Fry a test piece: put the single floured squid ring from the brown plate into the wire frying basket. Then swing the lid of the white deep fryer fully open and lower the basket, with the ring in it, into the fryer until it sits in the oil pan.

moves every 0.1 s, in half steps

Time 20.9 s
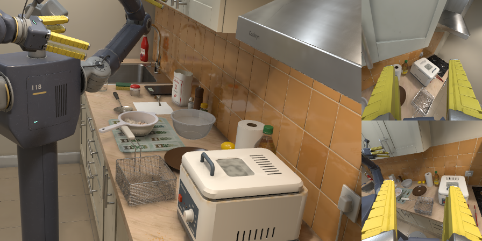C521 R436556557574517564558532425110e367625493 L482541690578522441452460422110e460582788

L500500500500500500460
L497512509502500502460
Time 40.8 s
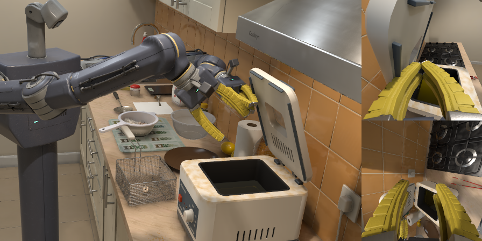C521 R539590501576566500436574479061e423590529 L571609595553527420417501445000e528610727

R501488409486514478500 L602482532487486492500e498512511
R502490427487512482500 L590494530489486494500
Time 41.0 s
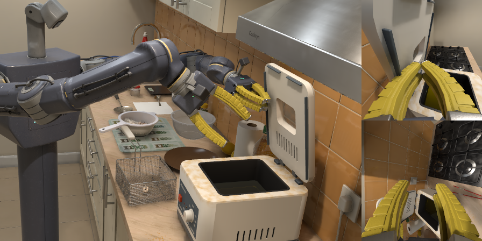C521 R540588492580560493441577478061e421592526 L581608599558522422419500441000e528611728

R502494447492510487500 L575500524491488495500
R501496467495506493500 L555504517493490497500
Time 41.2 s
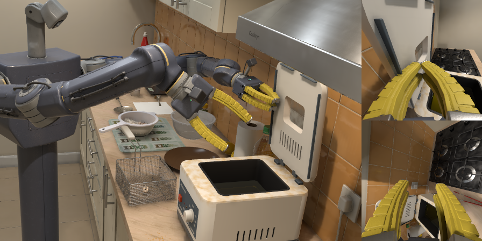C521 R539588487582556489443579478061e420593525 L589608601561520423422500438000e528612728

R500496490497502496500 L538504512495494497500
L526504508497496496500
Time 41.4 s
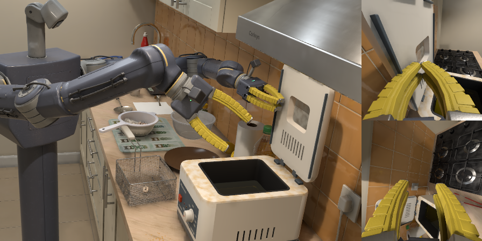C521 R539588486583555489444579477061e420593524 L592608602563518424423500436000e528614728

R500500500 L519504507498496498500
L513504504
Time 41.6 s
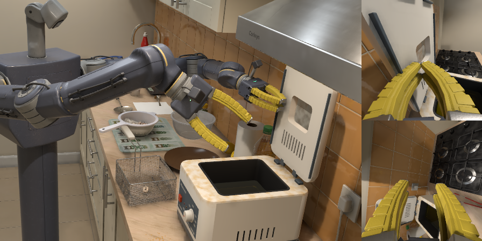C521 R539588486583555489444579477061e420593524 L594609603564517425424500435000e529614728

hold
L502500500
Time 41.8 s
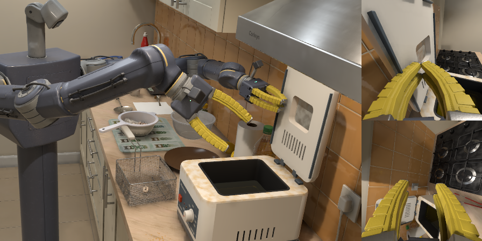C521 R539588486583555489444579477061e420593524 L594609603564517425424500435000e529614728

hold
hold
L479500493501502504500
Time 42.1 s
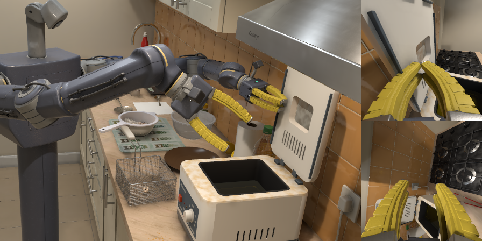C521 R540588486583555489444579477061e420593524 L594609603564517425424500435000e529615727

L456502489502508510540
L430506495503514516540
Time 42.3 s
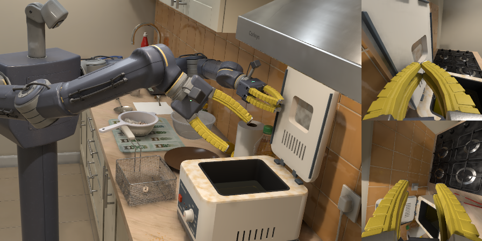C521 R540588486583555489444579477061e420593524 L590609602562519424423498437000e528614728

L415514504504518522540e487484532
L408524521504520526540e479484546
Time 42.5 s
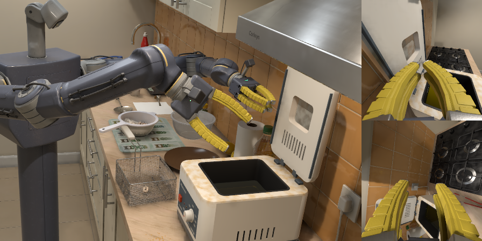C521 R540588486583555489444579477061e420593524 L581610602555525420419492442013e527613731

L411532537506522527533
L414536546507524529500
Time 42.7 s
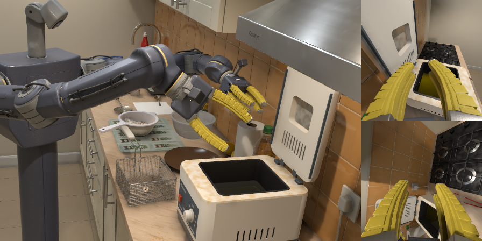C521 R539588486583555489444580477061e420593524 L571614606547531417416485447039e524612737

L416534546507526529500
L414536546507526529500
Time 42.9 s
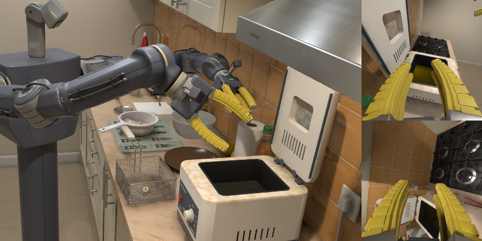C521 R540588486583555489444580477061e420593524 L562618611535538414414477455047e521613744

L415536548507526529500
L415536550507526529500
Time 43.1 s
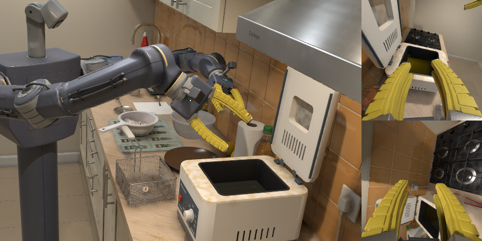C521 R539588486583555489444580477061e420593524 L553621616524543413413469462047e518614750

L415534550507524529500
L415534548507524529500
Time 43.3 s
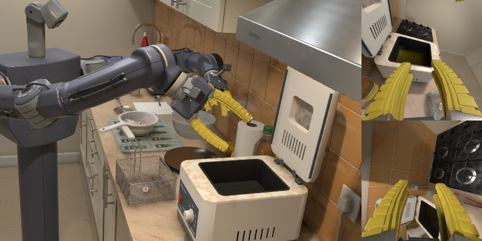C521 R540588486583555489444580477061e420593524 L544625622511546412414461468047e514616755

L417536548507526529500
L419536550507526529500
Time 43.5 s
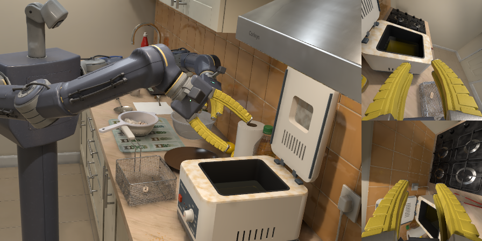C521 R540588486583555489444580477061e420593524 L535629627499549413416453475047e511617759

L421536551507526529500
L423536553507526529500
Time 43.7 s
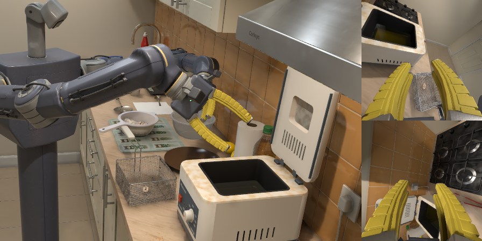C521 R540588486583555489444580477061e420593524 L526632632486550415419445481047e507618763

L428538554507524531500
L432538556507524531500
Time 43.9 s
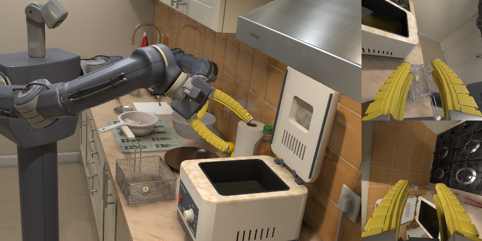C521 R540588486583555489444580477061e420593524 L519636638473550417424436486047e504619767

L434538555507524529500
L438540555507526529500
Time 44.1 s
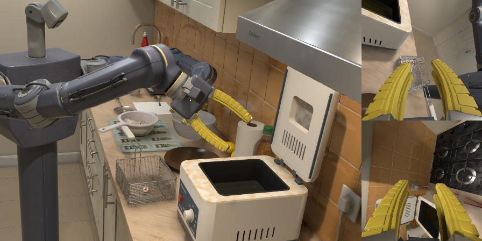C521 R540588486583555489444580477061e420593524 L512640644461548421430429491047e501619770

L440540556507526529500
L445540560507524529500
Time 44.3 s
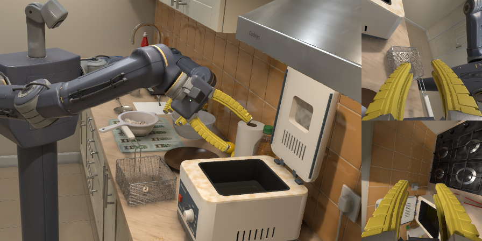C521 R540588486583555489444580477061e420593524 L505645650449545426438422495047e499620772

L447542559507524529500e484510513
L451542561507524529500
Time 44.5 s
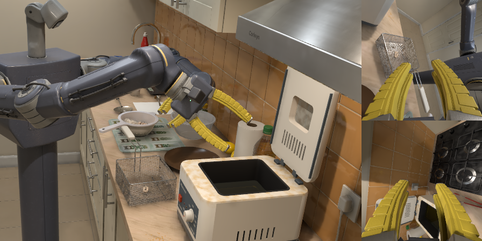C521 R539588486583555489444580477061e420593524 L499649656439540432446416498047e497621774

L455542560507526529500
L457546562506526527500
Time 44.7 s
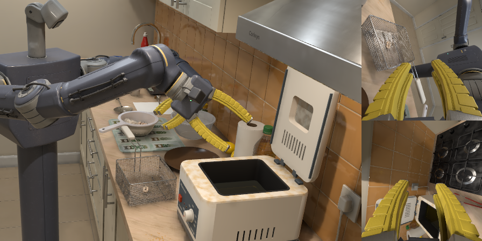C521 R540588486583555489444580477061e420593524 L494653663429534439456410501047e496621775

L457546562506524527500
L458544564507524529500
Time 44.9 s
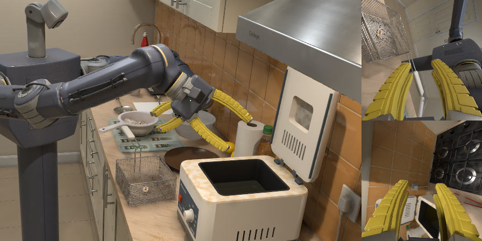C521 R540588486583555489444579477061e420593524 L490658670421528445465406503047e495621775

L460544563507524529500
L459546561506526527500
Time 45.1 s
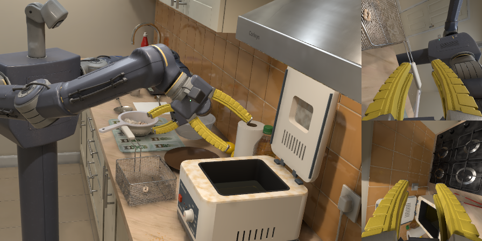C521 R540588486583555489444579477061e420593524 L485663676414520453476403503047e496621775

L457548558506526527500
L455552548508524525500
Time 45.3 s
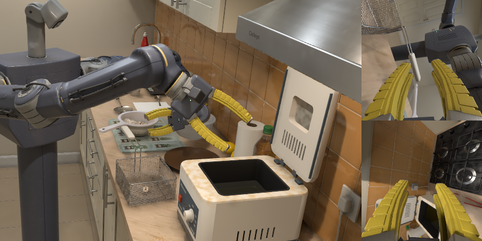C521 R539588486583555489444579477061e420593524 L480668683409511461486401503047e498622773

L455554538508520523500
L465546524505516515500
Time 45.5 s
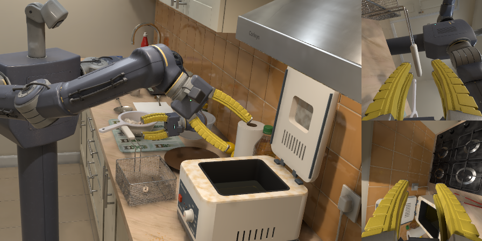C521 R540588486583555489444579477061e420593524 L476673687405504468495400501047e500624771

L476534514502510510500
L487518506
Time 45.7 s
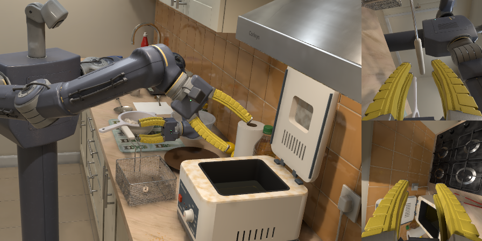C521 R540588486583555489444579477061e420593524 L473677688404500472500400501047e502625769

hold
hold
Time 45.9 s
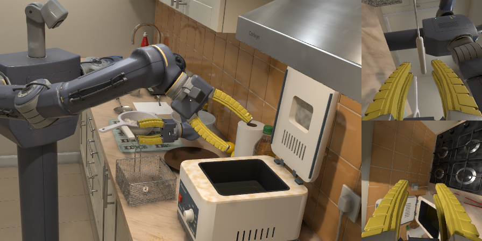C521 R540588486583555489444579477061e420593524 L472678689404500472500400501047e503625768

hold
L483500495500494500500
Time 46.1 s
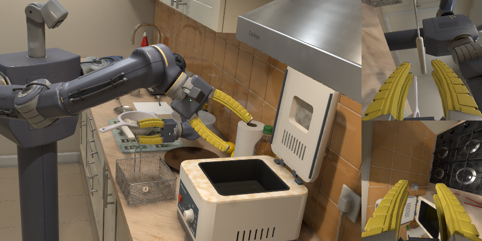C521 R540588486583555489444579477061e420593524 L472678689404500472500400501047e503625768

L466500489500488500500
L457500487502486500500
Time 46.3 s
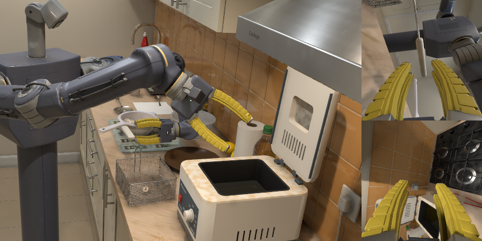C521 R540588486583555489444579477061e420593524 L469678687405500468500400501047e501625770

L459500486500488500500
L466500487500492500500
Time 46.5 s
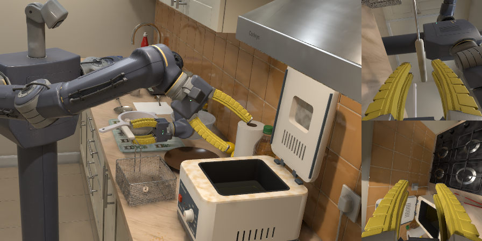C521 R540588486583555489444579477061e420593524 L464678686407500464500400500047e499624772

L474500492
L485500496
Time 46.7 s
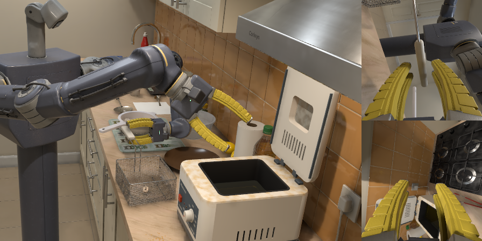C521 R540588486583555489444579477061e420593524 L461678685407500463500400500047e499624772

L496500499
hold
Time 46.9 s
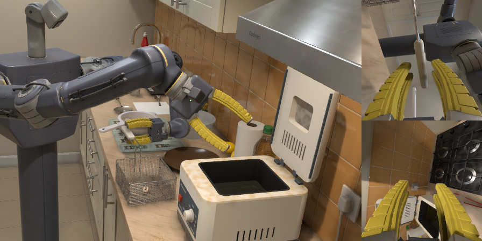C521 R540588486583555489444579477061e420593524 L460678685407500463500400500047e499624772

L502500500500500500460
L500500500500500500460
L500500500500500500460
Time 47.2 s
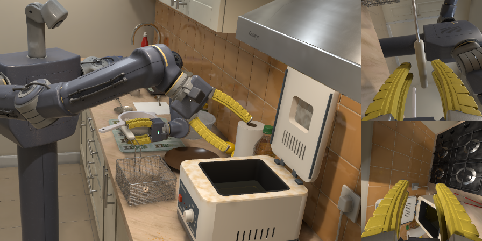C521 R540588486583555489444579477061e420593524 L461678685407500463500400500047e499624772

hold
L500500500500500500460
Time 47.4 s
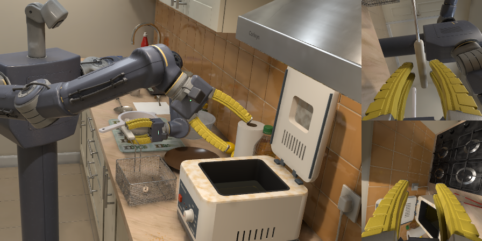C521 R540588486583555489444579477061e420593524 L461678685407500463500400500031e499624772

L500500500500500500469
hold
